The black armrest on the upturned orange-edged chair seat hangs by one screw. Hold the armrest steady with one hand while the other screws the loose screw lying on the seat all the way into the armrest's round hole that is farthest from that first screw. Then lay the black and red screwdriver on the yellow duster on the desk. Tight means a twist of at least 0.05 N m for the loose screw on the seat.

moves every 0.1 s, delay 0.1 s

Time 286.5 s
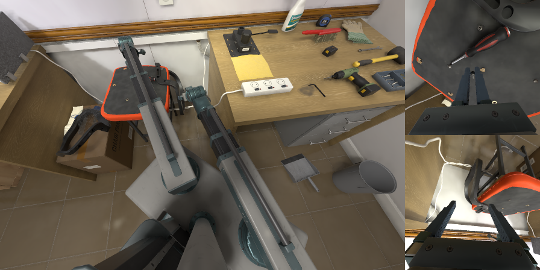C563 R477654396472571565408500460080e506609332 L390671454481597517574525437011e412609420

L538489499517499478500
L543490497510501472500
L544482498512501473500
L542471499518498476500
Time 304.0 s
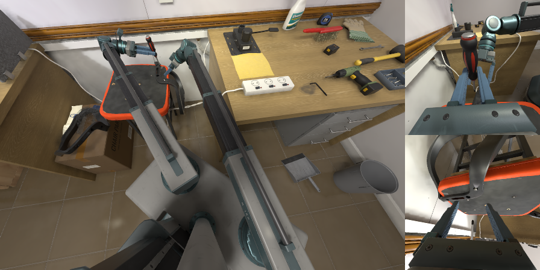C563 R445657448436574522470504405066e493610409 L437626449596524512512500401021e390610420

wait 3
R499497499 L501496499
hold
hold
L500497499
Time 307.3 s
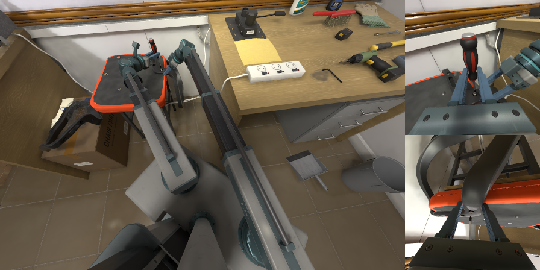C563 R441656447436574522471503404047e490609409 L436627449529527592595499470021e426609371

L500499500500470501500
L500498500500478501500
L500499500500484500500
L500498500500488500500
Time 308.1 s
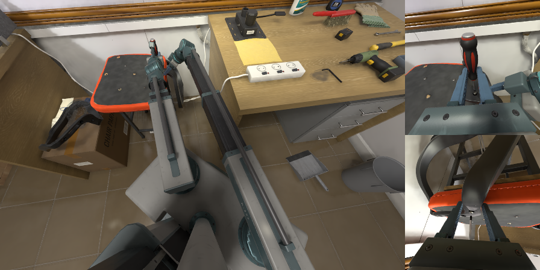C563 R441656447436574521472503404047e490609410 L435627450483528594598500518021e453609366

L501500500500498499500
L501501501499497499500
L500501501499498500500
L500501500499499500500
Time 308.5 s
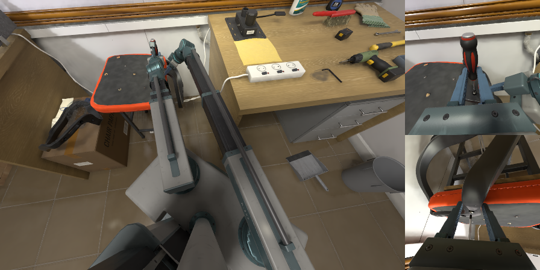C563 R441656447436574521472503404047e489609410 L435628450480530593598499521021e454609367

L500501500
L500500500499500500500
L500500500499503500500
L501500500499505500500
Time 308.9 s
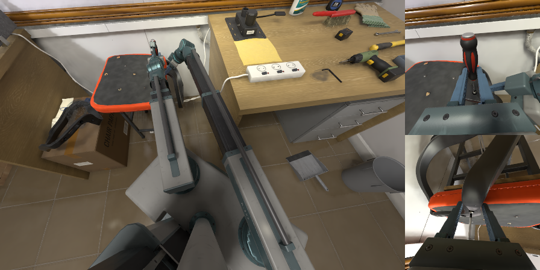C563 R441656447436574521472503404047e489609410 L435629451480531593598499521021e454609368

L501500500499507500500
L501501500499510500500
L501501499499512499500
L501501499499514500500
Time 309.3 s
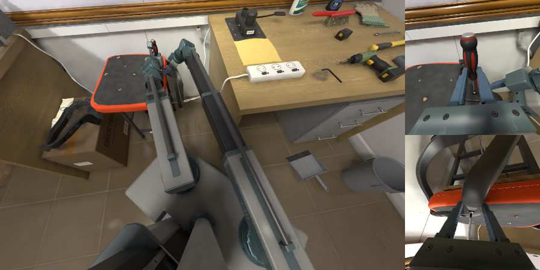C563 R441656447437574521472503404047e489609410 L435629451492531595600499509021e450609368

L502501500499517501500
L502500500499521501500
L501500499500524500500
L501500499500525501500
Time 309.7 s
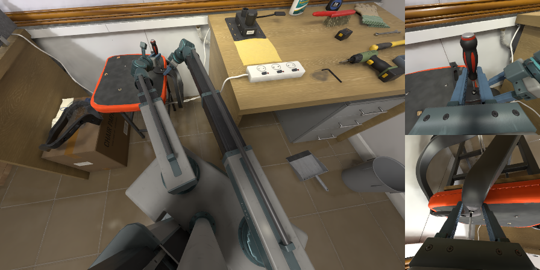C563 R441656447436574521472503404047e489609410 L436629451522531592597498477021e433609370

L501499499500526501500
L501499499500526501500
L501499499501526501500
L501499499501526502500
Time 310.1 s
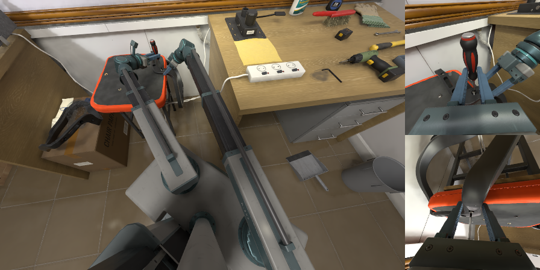C563 R441656447436574521472503404047e489609410 L436629450551531580585498447021e419609377

L500499499501526501500
L500498498501525501500
L500499498501525501500
L500499498501526501500
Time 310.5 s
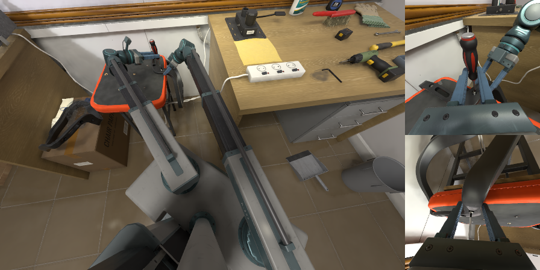C563 R441656447436574521472503404047e490609410 L437629450577531556559499419021e404609392

L500499498501526501500
L500500498501525501500
L500500499500522501500
L500500499500518501500
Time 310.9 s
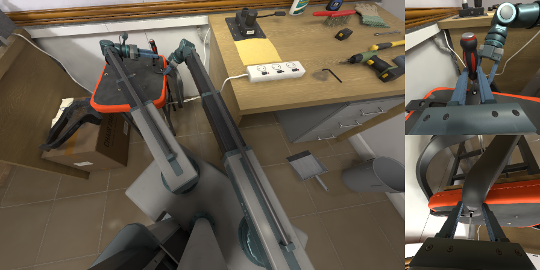C563 R441656447436574521472503404047e490609410 L437629449592531524525499403021e393609411

L500500499501511501500
hold
hold
L498497499501499500500
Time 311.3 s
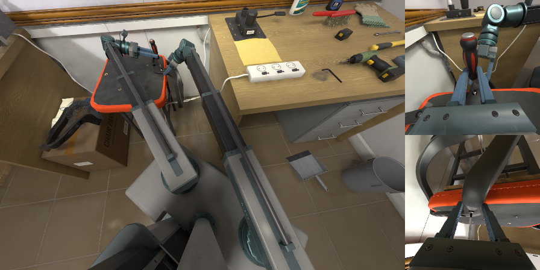C563 R441656447436574521472503404047e490609410 L437629449594531511512499401021e391609420

L498494500501497498500
L499493500501483498500
L500494500501468498500
L500495499501456499500
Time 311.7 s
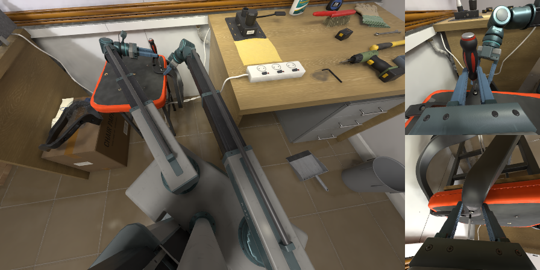C563 R441656447436574521472503404047e490609409 L436628450592529527528500404021e391609415

L500497500500450500500
L500498500500449500500
L499498500500449500500
L498498499500451500500
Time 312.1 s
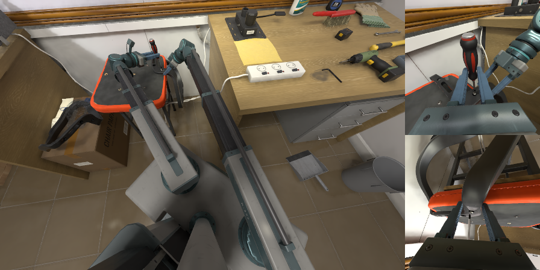C563 R441656447436574521472503404047e490609410 L436628450552529580584499446021e413609382

L498498498500454500500
L498497498501464500500
L499496498501474501500
L500497499501481501500
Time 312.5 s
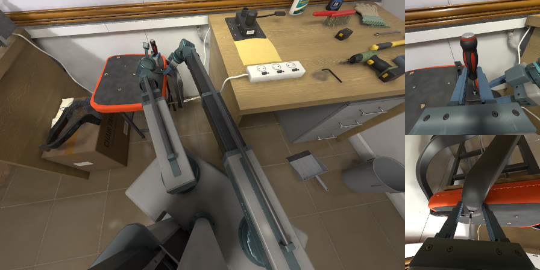C563 R441656447436574521472503404047e489609410 L435628450498530595600499503021e443609367

L501497500501486500500
L500498500500491500500
L500498499500495500500
hold
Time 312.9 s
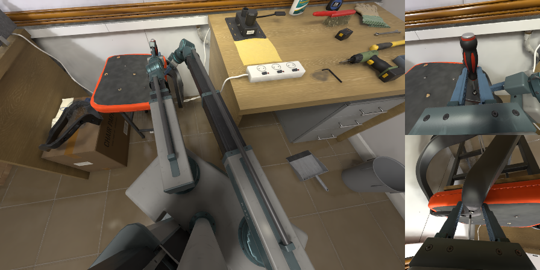C563 R441656447436574521472503404047e490609410 L435628450480530593598500521021e454609367

hold
hold
L500499498
hold
L500499498
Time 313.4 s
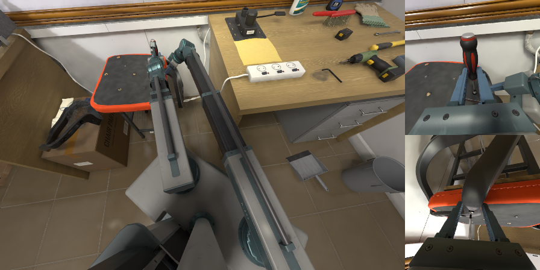C563 R441656447436574521472503404047e490609410 L435628450480530593598500521021e455609367

L500499499500500500500
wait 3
L500499499
L500499500500500500500
L500499500500501500500
L500499500500502500500
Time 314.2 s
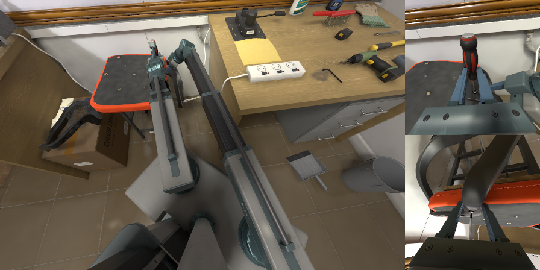C563 R441656447436574521472503404047e490609410 L435629450480531593598500521021e455609367

L500500499500503500500
L500499499500505500500
L500499499500507500500
L500499499500508500500
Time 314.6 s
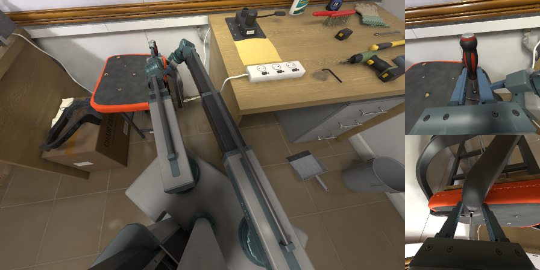C563 R441656447436574521472503404047e490609410 L435629450484531594599500517021e452609367

L501499499500509500500
L501498499500510500500
L501498499500510500500
L501498499500509500500
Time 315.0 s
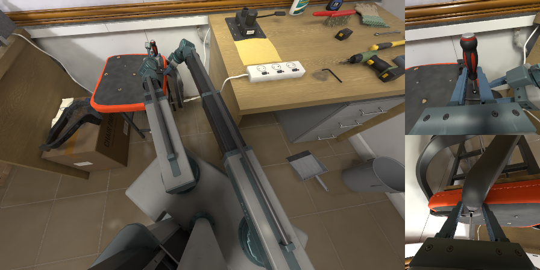C563 R441656447436574521472503404047e490609410 L435630450497532595600499503021e446609367

L501498499500509501500
L501498499500509500500
hold
hold
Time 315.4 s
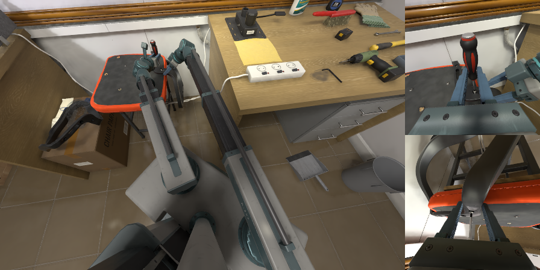C563 R441656447436574521472503404047e490609410 L435630450510532594599500490021e439609368

hold
hold
hold
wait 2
L501499500499510500500
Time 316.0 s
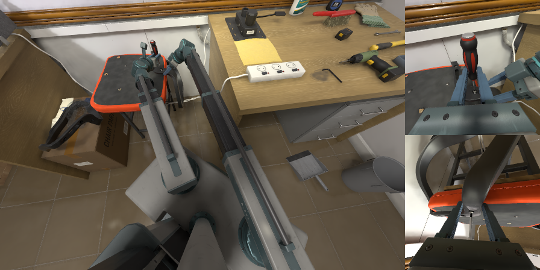C563 R441656447436574521472503404047e490609410 L435630450511532594599500489021e439609368

L501500500499520500500
L501499500500527500500
L501499499500531501500
L502499499500533501500
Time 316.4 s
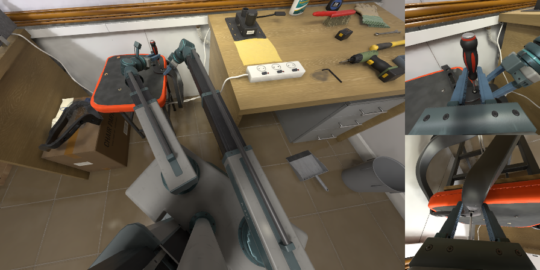C563 R441656447436574521472503404047e489609410 L436630450539532586591499459021e427609373

L502498499500533501500
L502498499501533501500
L501498499501533500500
L501498499500533500500
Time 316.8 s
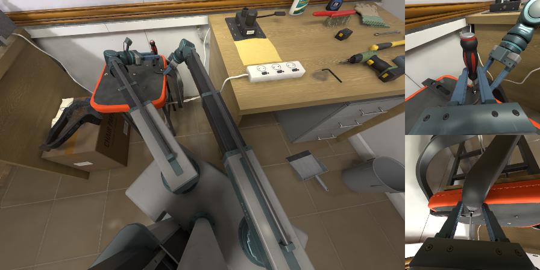C563 R441656447436574521472503404047e490609410 L436630450575532558561500421021e405609389

L501498498500533500500
L501498498501530500500
L501498499501524500500
L501498499500513500500
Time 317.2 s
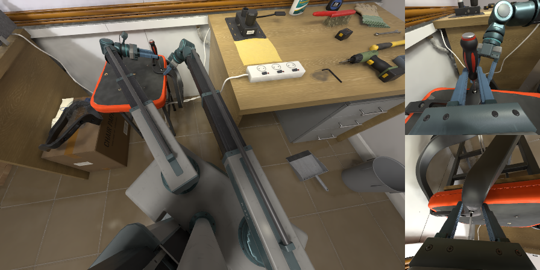C563 R441656447436574521472503404047e490609410 L436630449593532518520500402021e392609413

L501498499500504500500
hold
hold
L500497500500500500500
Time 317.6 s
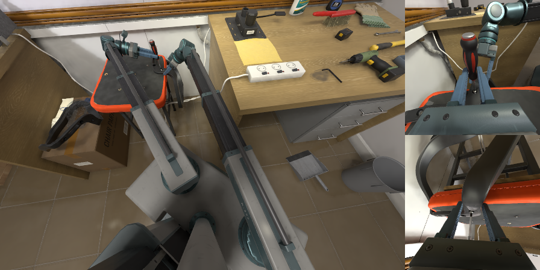C563 R441656447436574521472503404047e490609410 L436630449594532512512500401021e391609420

hold
L499494500500499498500
L498491499501495497500
L499492499501483497500
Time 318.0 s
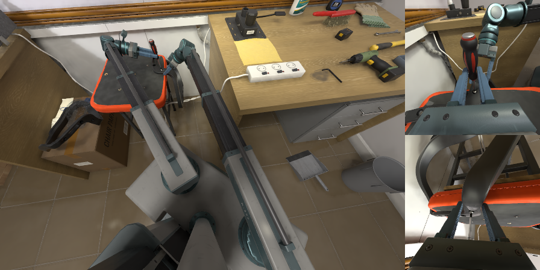C563 R441656447436574521472503404047e490609410 L436629449594531513513500401021e390609420

L500494499500469498500
L500496499500457499500
L500497500500450500500
L500498500500449500500
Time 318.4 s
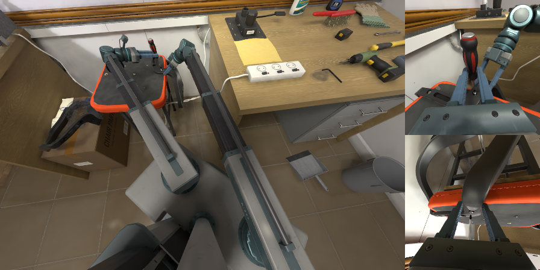C563 R441656447436574521472503404047e490609410 L436628450572529563566499425021e405609389

L499498500500450501500
L498499499500452501500
L498499498500454500500
L499497498501463500500
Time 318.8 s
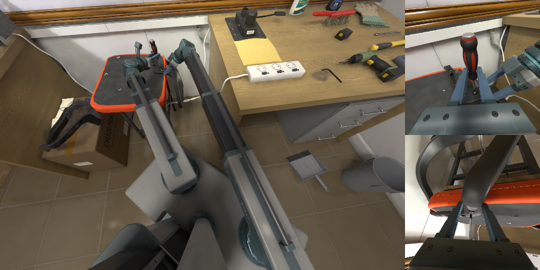C563 R441656447436574521472503404047e490609410 L435629450521530593598499478021e429609370

L500496498501474501500
L500497499501482501500
L500498500500486500500
L500499500500490499500
